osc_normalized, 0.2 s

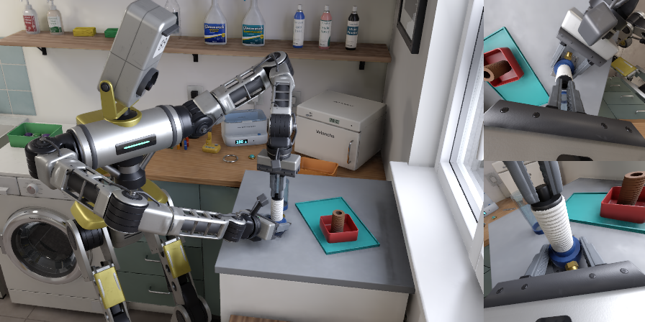R 342 310 22, -20 90 -39, 98 22 0, 58. L 342 310 122, 0 0 -100, -85 -52 0, 11. Base. Camera 1247 -472 851, -72 52 -46, 59 81 0

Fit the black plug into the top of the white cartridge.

[0.000, 0.000, 0.000, 0.000, 0.000, 0.000, 0.18, -0.003, 0.001, 0.022, 0.003, -0.002, -0.001, 0.07, 0.000, 0.000, 0.000]
